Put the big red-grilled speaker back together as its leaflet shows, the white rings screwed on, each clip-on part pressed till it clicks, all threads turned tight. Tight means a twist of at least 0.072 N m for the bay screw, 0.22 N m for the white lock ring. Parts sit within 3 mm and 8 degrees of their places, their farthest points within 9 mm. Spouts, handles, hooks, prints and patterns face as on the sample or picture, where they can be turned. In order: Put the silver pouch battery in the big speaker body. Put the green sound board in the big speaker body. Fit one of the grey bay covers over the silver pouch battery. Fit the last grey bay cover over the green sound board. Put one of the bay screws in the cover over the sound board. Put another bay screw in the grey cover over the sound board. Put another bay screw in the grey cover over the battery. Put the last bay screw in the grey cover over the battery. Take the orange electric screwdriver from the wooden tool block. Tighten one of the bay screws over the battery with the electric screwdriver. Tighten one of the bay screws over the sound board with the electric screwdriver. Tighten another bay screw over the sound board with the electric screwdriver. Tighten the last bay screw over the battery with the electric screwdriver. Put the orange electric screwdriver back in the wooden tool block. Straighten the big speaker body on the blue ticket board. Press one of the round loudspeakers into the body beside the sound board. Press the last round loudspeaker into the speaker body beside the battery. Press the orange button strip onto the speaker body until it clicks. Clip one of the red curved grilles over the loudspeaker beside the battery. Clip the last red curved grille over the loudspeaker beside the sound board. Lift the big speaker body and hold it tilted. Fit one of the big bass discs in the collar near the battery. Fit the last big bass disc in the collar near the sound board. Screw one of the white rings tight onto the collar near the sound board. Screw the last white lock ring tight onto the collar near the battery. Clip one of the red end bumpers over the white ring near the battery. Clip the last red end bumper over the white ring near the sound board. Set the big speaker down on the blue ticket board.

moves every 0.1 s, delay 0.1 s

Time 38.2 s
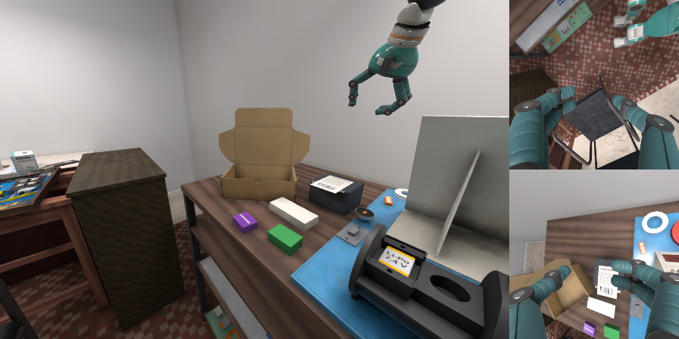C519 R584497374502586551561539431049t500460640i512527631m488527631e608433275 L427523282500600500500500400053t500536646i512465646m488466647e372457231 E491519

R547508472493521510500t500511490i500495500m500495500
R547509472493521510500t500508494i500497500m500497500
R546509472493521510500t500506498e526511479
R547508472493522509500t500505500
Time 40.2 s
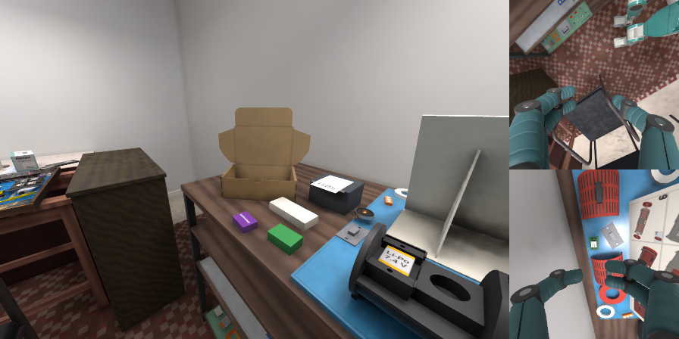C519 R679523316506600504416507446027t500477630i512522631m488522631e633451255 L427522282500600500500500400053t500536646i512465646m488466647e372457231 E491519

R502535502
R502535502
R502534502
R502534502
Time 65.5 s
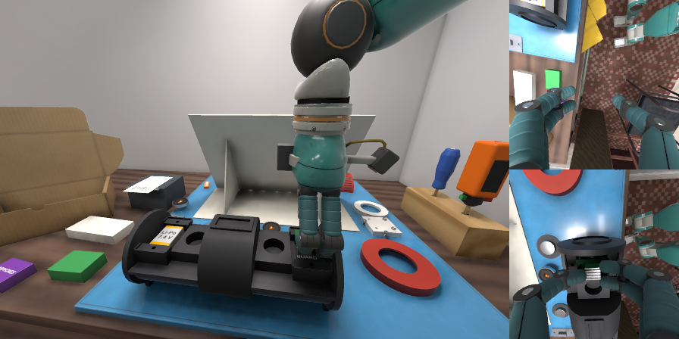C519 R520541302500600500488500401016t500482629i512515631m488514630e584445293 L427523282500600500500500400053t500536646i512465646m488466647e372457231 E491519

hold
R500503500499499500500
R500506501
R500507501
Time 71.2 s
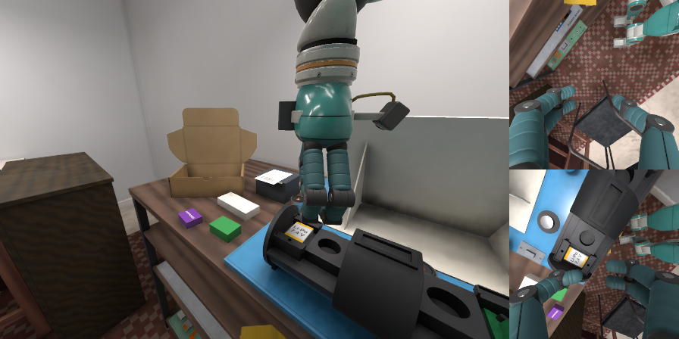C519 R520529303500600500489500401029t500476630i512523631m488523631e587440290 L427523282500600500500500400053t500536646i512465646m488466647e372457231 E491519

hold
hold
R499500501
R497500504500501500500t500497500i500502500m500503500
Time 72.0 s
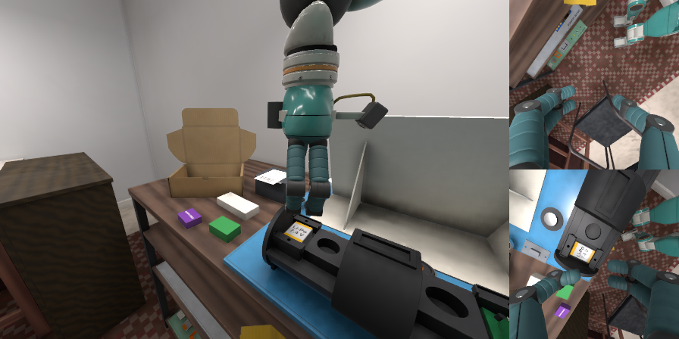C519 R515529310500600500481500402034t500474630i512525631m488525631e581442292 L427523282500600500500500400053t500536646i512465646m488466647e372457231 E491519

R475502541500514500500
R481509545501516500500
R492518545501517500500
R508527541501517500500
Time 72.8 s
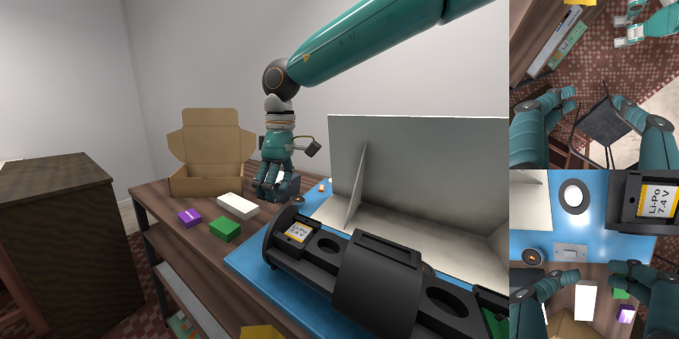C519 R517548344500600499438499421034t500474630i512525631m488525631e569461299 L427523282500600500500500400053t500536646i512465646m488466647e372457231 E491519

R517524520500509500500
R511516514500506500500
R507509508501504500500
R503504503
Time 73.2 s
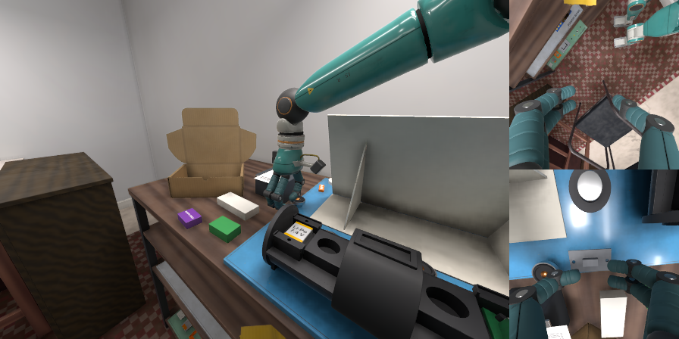C519 R522555350500600499430499428034t500474630i512525631m488525631e569468299 L427523282500600500500500400053t500536646i512465646m488466647e372457231 E491519

hold
hold
R499503501
R498507501500499499500
R498511500
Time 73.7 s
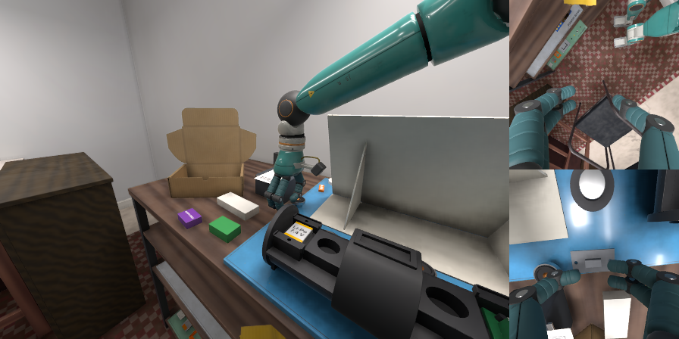C519 R523557351500600500430500428034t500474630i512525631m488525631e568469299 L427523282500600500500500400053t500536646i512465646m488466647e372457231 E491519

R500512501
R500512500
R500512500
R500510500
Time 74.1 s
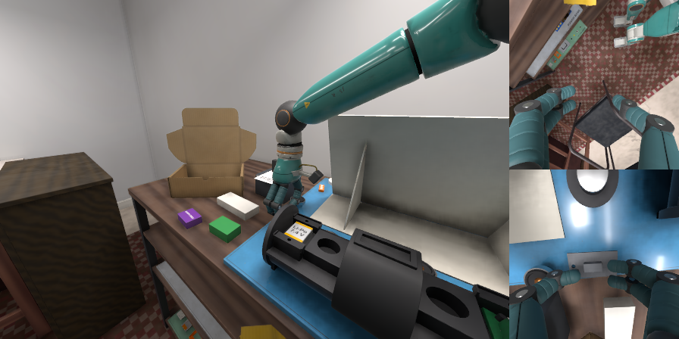C519 R522562351501600500431500428034t500474630i512525631m488525631e566473299 L427523282500600500500500400053t500536646i512465646m488466647e372457231 E491519

R500508500
R500504500
hold
R500500500
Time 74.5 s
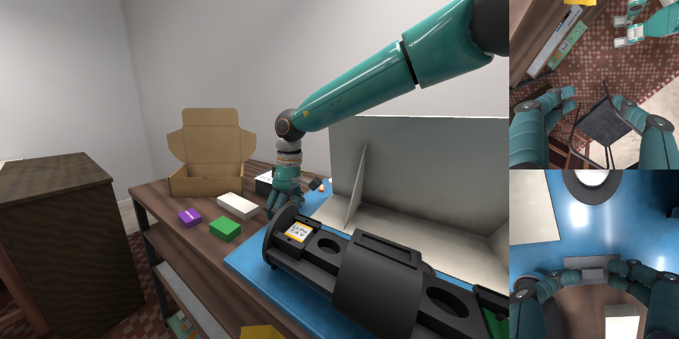C519 R522565351501600500431500428034t500474630i512525631m488525631e566474299 L427523282500600500500500400053t500536646i512465646m488466647e372457231 E491519

hold
hold
R500501500
R500502500
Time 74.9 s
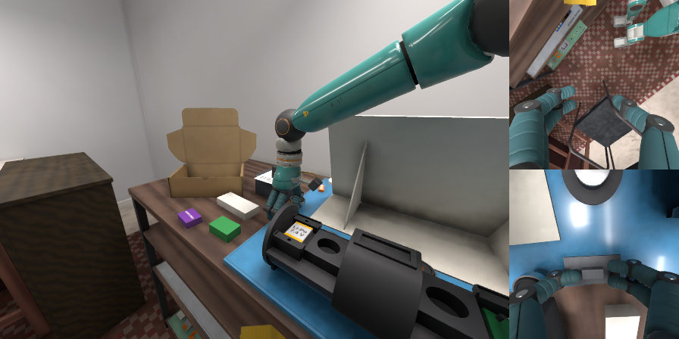C519 R522565351501600500431500428034t500474630i512525631m488525631e566474299 L427523282500600500500500400053t500536646i512465646m488466647e372457231 E491519

R500503500
hold
hold
R500503500t500506500i500495500m500495500
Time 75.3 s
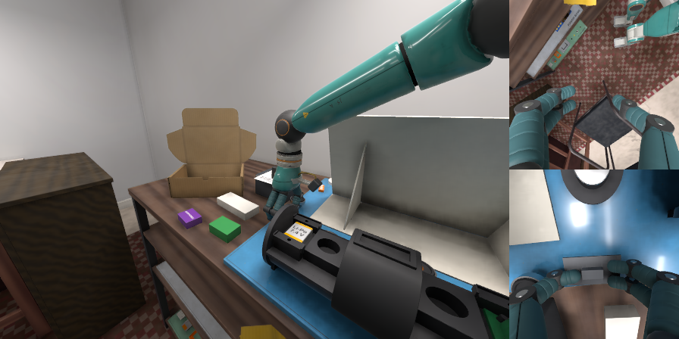C519 R522565351500600500431500428034t500474630i512525631m488525630e566475299 L427523282500600500500500400053t500536646i512465646m488466647e372457231 E491519

hold
Ri500495500m500495500
R500502499t500498500i500495500m500495500
Ri500495500m500495500
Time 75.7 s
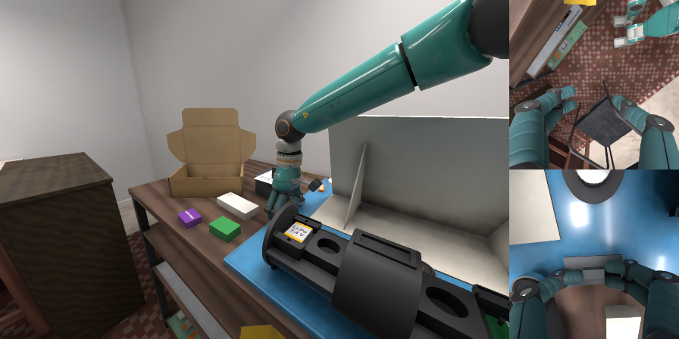C519 R522565351501600500431501428025t500478629i512520630m488520630e565475299 L427523282500600500500500400053t500536646i512465646m488466647e372457231 E491519

Ri500501500m500495500
Ri500502500m500496500
Rt500501500i500500501m500501500
Rt500503500i500497500m500500499
R501502500t500505499i500495499m500498499
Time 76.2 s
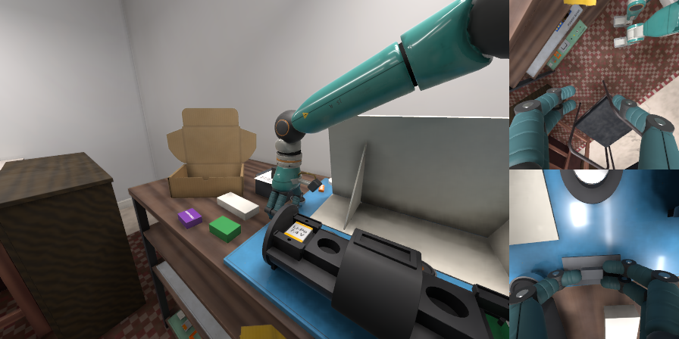C519 R522565351500600500431500428025t500476629i512519630m488516630e565475299 L427523282500600500500500400053t500536646i512465646m488466647e372457231 E491519

hold
Rt500505499m500496499
Ri500496499
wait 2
R500497499
R500490499
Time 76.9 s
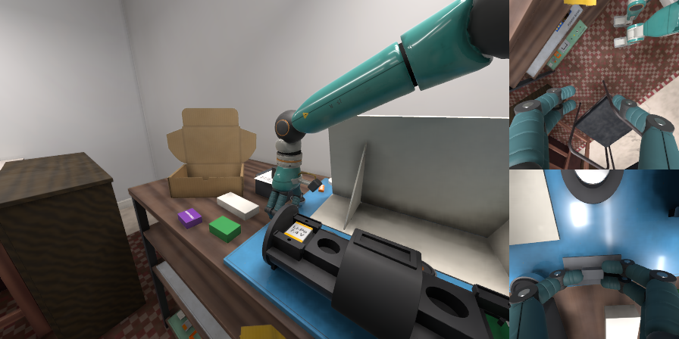C519 R522565351501600500431500428022t500477629i512517630m488516630e566474299 L427523282500600500500500400053t500536646i512465646m488466647e372457231 E491519

R500478499
R500468496
R500460487499499500500
R500455477
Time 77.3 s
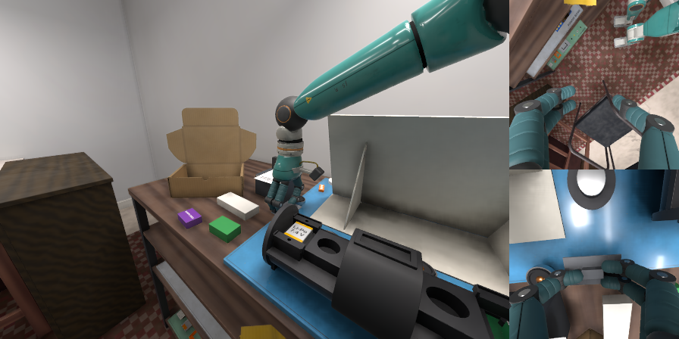C519 R522554349501600500431500428022t500478629i512517631m488516630e570465299 L427523282500600500500500400053t500536646i512465646m488466647e372457231 E491519

R499453471500499500500
R499456467500498500500
R499465459499498499500
R499478451499498499500
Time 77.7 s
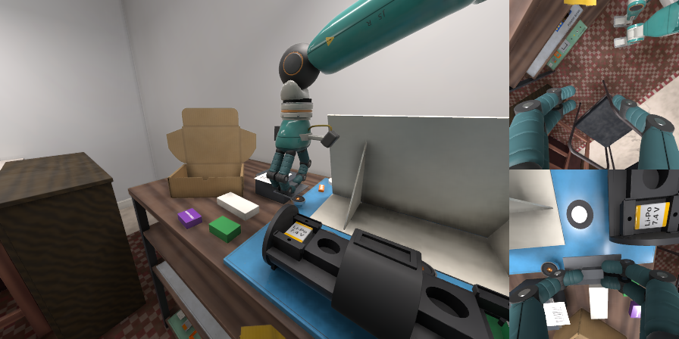C519 R522535336500600501433501426022t500478629i512517631m488516630e580449295 L427523282500600500500500400053t500536646i512465646m488466647e372457231 E491519

R499491447
R499502449499499500500e510487493
R499517466499499500500e502498499
R499527484
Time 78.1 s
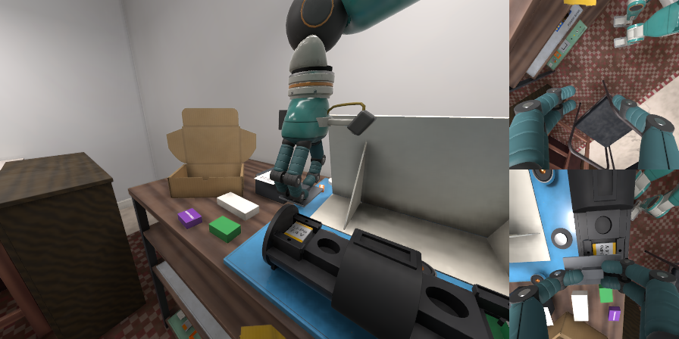C519 R521532314501600500434501425022t500478629i512517631m488516630e584443292 L427523282500600500500500400053t500536646i512465646m488466647e372457231 E491519

R500526495
R500516499
R500507500
R500502500
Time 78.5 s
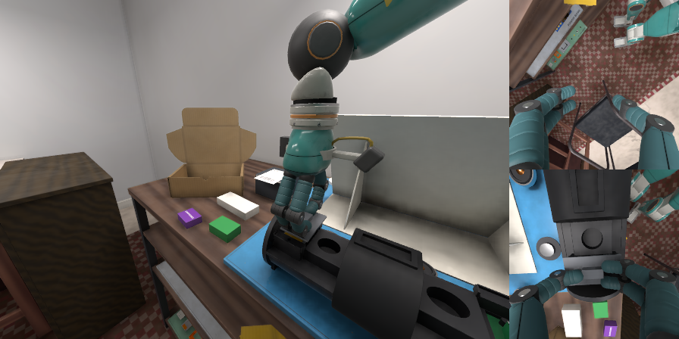C519 R521541311501600500435500424022t500478629i512517631m488516630e583447293 L427523282500600500500500400053t500536646i512465646m488466647e372457231 E491519

hold
hold
R499501501499500497500
R498502502498500494500
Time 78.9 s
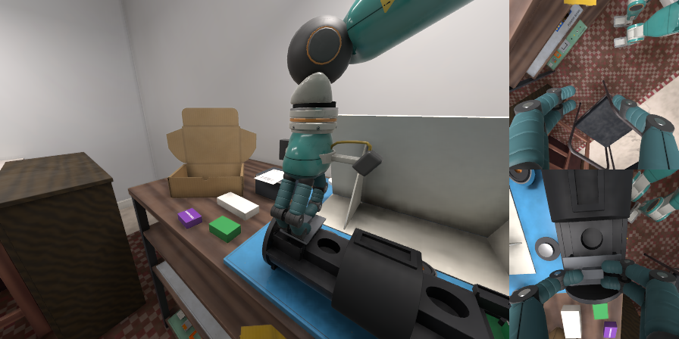C519 R521542311503600499435501424022t500478629i512517631m488516630e582447294 L427523282500600500500500400053t500536646i512465646m488466647e372457231 E491519

R497503503498500493500
R497504503499500493500
R498504502
R498503501500500499500
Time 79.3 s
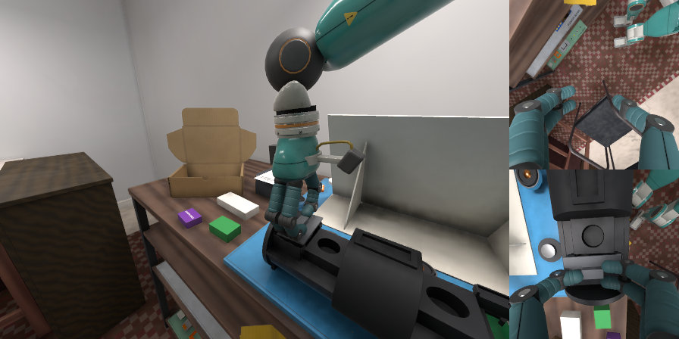C519 R520543313511599497435505424022t500478629i512517631m488516630e576448295 L427523282500600500500500400053t500536646i512465646m488466647e372457231 E491519

R498502500
R498501500
R498501500501500502500
R499502500501500505500
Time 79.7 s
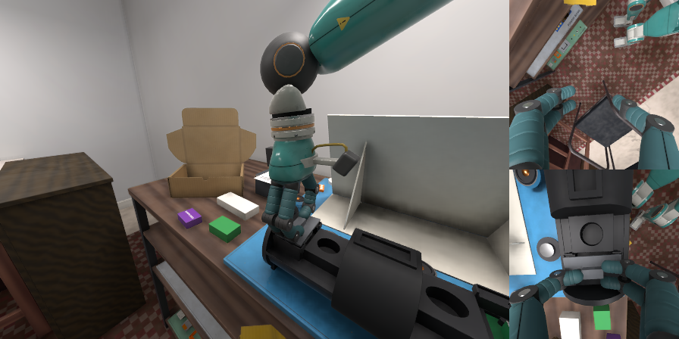C519 R519544313510599497435505424022t500477630i512517631m488516630e575449296 L427523282500600500500500400053t500536646i512465646m488466647e372457231 E491519

R501503500502500506500
R501503500502500506500
R501501500501500504500i500496498m500498500
hold
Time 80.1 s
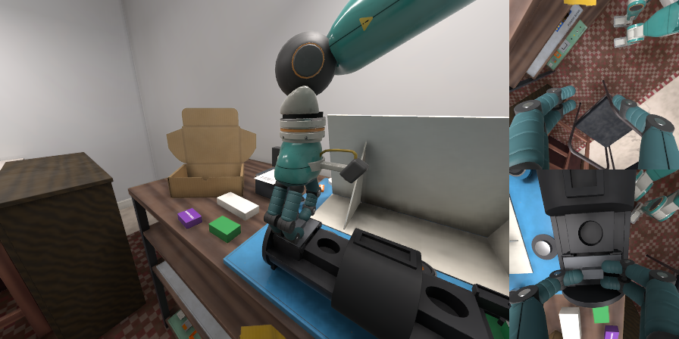C519 R519544313502600500435501424022t500477630i512517631m488516630e580449295 L427523282500600500500500400053t500536646i512465646m488466647e372457231 E491519

R500500500
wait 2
Rt500502499i500498499m500499500
Rt500500499i500499500m500499500
Rt500498500i500502500m500502500
Rt500497500i500503500m500503500
Rt500496500i500504500m500505500
Rt500494501i500508500m500510500
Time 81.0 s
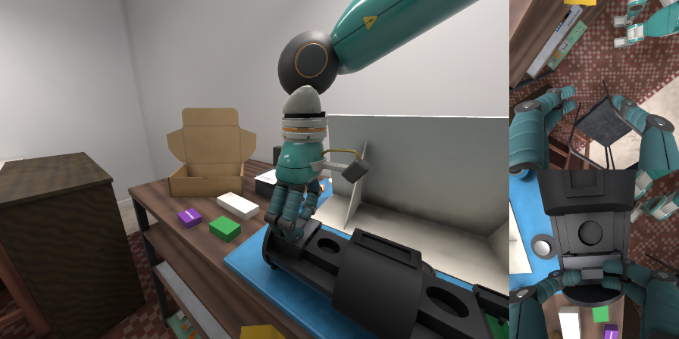C519 R519544313502600500435501424026t500475630i512519631m488517630e580449295 L427523282500600500500500400053t500536646i512465646m488466647e372457231 E491519

Rt500496500m500510500
Rt500498501m500509500
Ri500502500m500504501
Rt500501500m500500501
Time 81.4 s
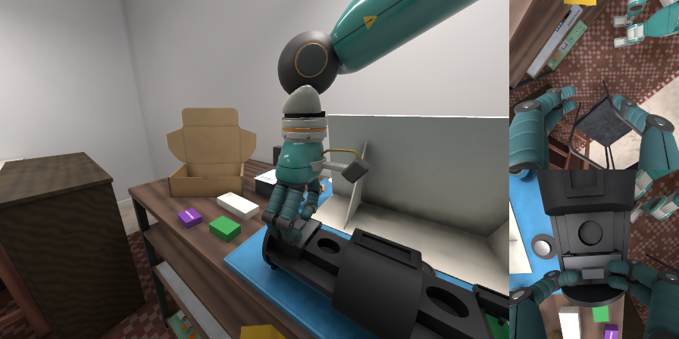C519 R519544313502600500435501424039t500471630i512526631m488527630e580449295 L427523282500600500500500400053t500536646i512465646m488466647e372457231 E491519

Rt500508497i500495498m500495499
Rt500513495i500491497m500491497
R500499500t500500501i500501500m500500501
R500496500t500495502m500503501
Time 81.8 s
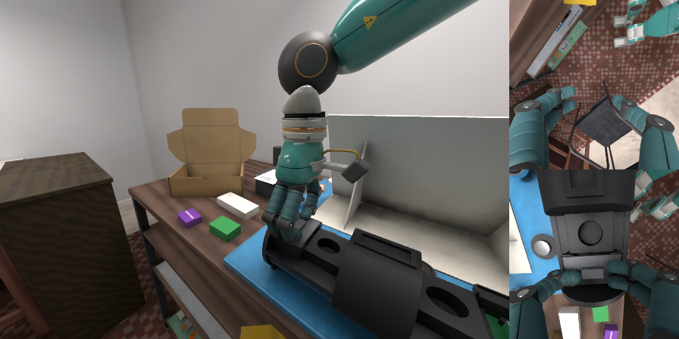C519 R519544313502600500435501424026t500479627i512521629m488522629e580449295 L427523282500600500500500400053t500536646i512465646m488466647e372457231 E491519

R500496499t500493503
R500498500t500497501
hold
Rt500501499
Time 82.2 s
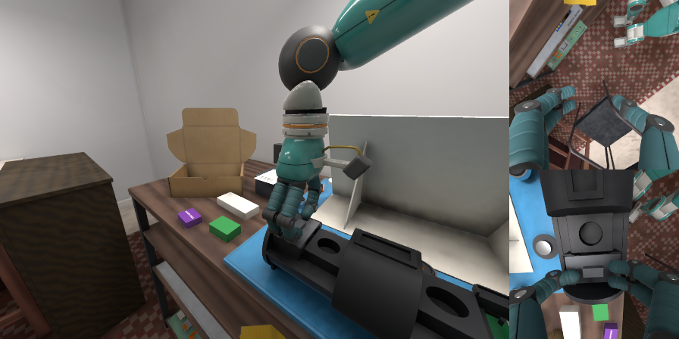C519 R519543313502600500435501424037t500472630i512526630m488526630e581448294 L427523282500600500500500400053t500536646i512465646m488466647e372457231 E491519

hold
R500497500i500499500m500499500
R500491500t500501500
R499483500
R499475500
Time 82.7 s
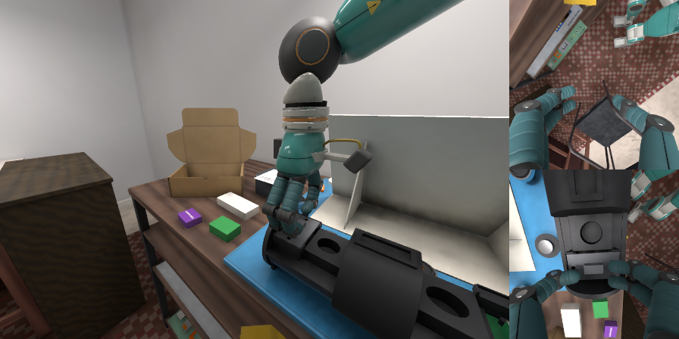C519 R519540313502600500434501424035t500473629i512525630m488526630e581447294 L427523282500600500500500400053t500536646i512465646m488466647e372457231 E491519

R504467501500501500500
R513461503500503500500
R520456505500506500500e521476484
R526453506500508500500
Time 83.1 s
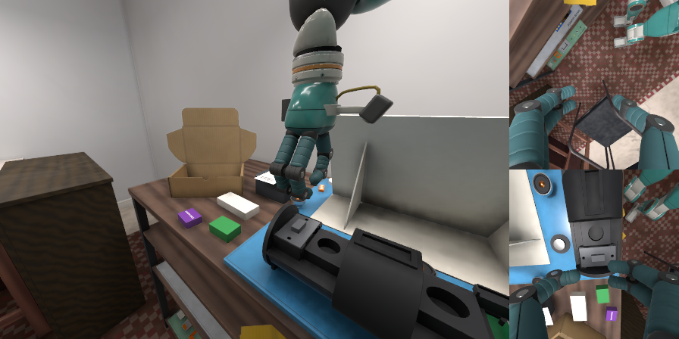C519 R523525314502600500432501427034t500474629i512525630m488525630e586440290 L427523282500600500500500400053t500536646i512465646m488466647e372457231 E491519

R529451507499508500500
R529451507499508500500
R531453508500508500500
R535456509500509500500
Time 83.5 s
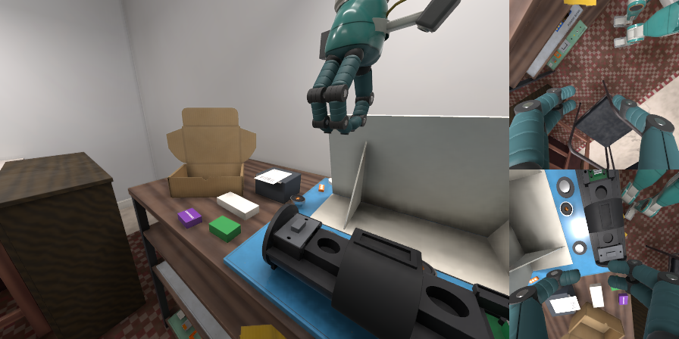C519 R535503317501600500423501436034t500474629i512525630m488525630e597432282 L427523282500600500500500400053t500536646i512465646m488466647e372457231 E491519

R541467511500509499500
R548481513500509499500e524499481
R553492514500509500500e525503481
R555497514500509500500
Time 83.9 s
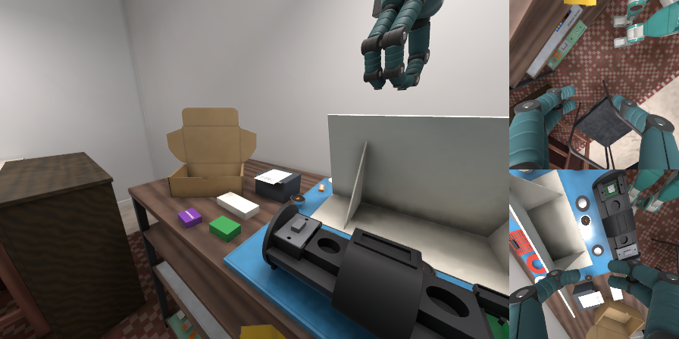C519 R558491322501600500414500449034t500474629i512525630m488525630e611430270 L427523282500600500500500400053t500536646i512465646m488466647e372457231 E491519

R556500514500508500500
R556501514500508500500
R555501514500508499500
R555500514500508499500
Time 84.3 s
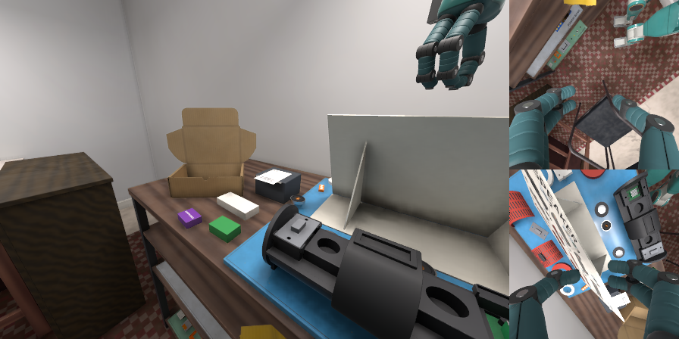C519 R583491328501600499408500460034t500474629i512525630m488525630e620434264 L427523282500600500500500400053t500536646i512465646m488466647e372457231 E491519

R555500514501509500500e509504492
R556500515501509500500
R553507514500509500500
R549519512500509499500
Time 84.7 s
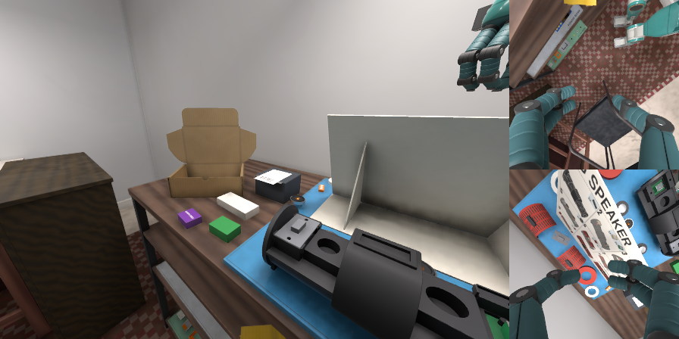C519 R607492334500600499404500473034t500474629i512525630m488525630e623437262 L427523282500600500500500400053t500536646i512465646m488466647e372457231 E491519

R541532511501509499500
R530544508501509500500
R524551506500509500500
R522553506500508500500
